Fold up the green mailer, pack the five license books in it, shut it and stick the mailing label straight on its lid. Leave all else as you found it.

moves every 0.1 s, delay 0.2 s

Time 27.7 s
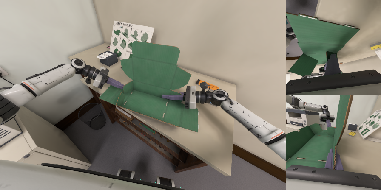C548 R531609345412533534536503593003e616580252 L477606354581559501498500600000e390561285

L532500492499501500500e509500509
L532500500
L529500506
L521500508
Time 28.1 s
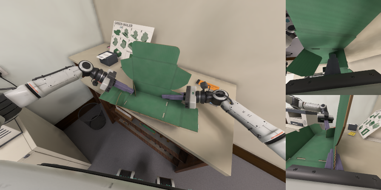C548 R531609345412533534537503593003e616580252 L490606350581559500500500600000e393561288

L510500505
hold
hold
L480491490500504500500
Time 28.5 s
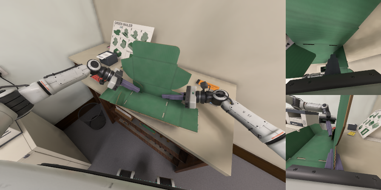C548 R531609345412533534537503593003e616580251 L495606352581559499500501600000e397562291

L459481482500509500500
L450476495500510501500
L451475511500509501500e498483504
L451474519500508501500
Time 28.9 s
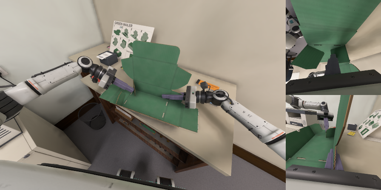C548 R531609345412533534537503593003e616580252 L481599348580560492510500599000e392559288

L450476519500508502527
L451484512500504502500
L453493505500498502540
L457500500500494502540
